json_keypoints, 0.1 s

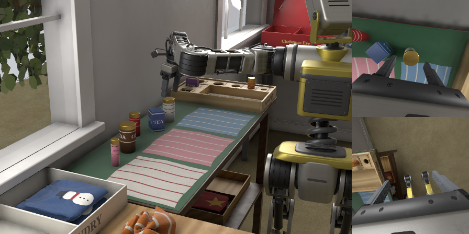R 466 14 272, 0 0 -100, 0 -100 0, 110. L 94 583 127, 4 17 -98, 97 -23 0, 73. Base. Camera -1630 16 678, 90 28 -34, 30 -95 1
{"right": {"points": [465.7, 13.5, 391.7, 465.7, 78.6, 271.7, 465.7, -51.4, 271.6]}, "left": {"points": [88.8, 562.4, 244.9, 138.9, 572.2, 126.8, 48.8, 593.9, 126.7]}, "base": [0.0, 0.0, 0.000]}

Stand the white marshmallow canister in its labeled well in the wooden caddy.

{"right": {"points": [465.7, 13.6, 391.4, 465.7, 78.6, 271.4, 465.7, -51.4, 271.4]}, "left": {"points": [90.7, 563.0, 238.8, 140.8, 572.8, 120.8, 50.7, 594.6, 120.8]}, "base": [-0.1, 0.0, 0.000]}
